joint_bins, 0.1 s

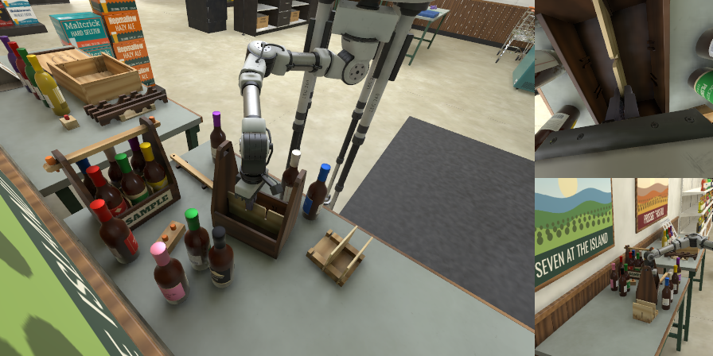R joints 61 97 -106 85 -82 75 -57, 780 -205 95, 0 0 -100, 98 -20 0, 4. Torso joints 673. Base. Camera 1233 -78 667, -71 -13 -69, -26 96 9

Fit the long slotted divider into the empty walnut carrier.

128 128 128 128 128 128 128 70 128 128 128 128
